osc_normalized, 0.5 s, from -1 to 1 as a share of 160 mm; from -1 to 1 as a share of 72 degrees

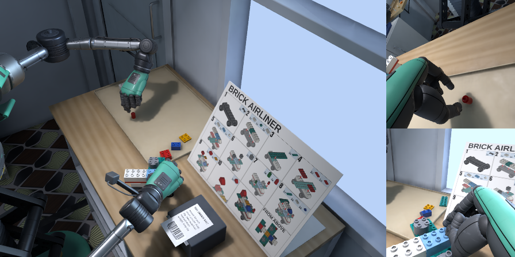R 574 34 929, -5 72 -69, 72 51 47, 0, tips 21 44 80, 18 47 124, 6 44 75, -10 40 66, -22 39 60. L 462 362 893, 0 0 -100, 58 82 0, 15, tips 15 -26 125, 15 -68 126, 7 -43 74, -10 -40 66, -21 -39 60. Base. Camera 622 -628 1717, 4 72 -69, 100 -6 0

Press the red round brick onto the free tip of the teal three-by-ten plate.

[-0.004, 0.000, -0.002, 0.000, 0.000, 0.000, 1.00, 0.000, 0.000, 0.000, 0.000, 0.000, 0.000, 0.000, 0.000, 0.000, 0.000, 0.000, 0.000, 0.000, 0.000, 0.000, -0.019, 0.031, -0.039, 0.000, 0.000, 0.000, 0.70, 0.000, 0.000, 0.000, 0.000, 0.000, 0.000, 0.000, 0.000, 0.000, 0.000, 0.000, 0.000, 0.000, 0.000, 0.000, 0.000, 0.000, 0.000]
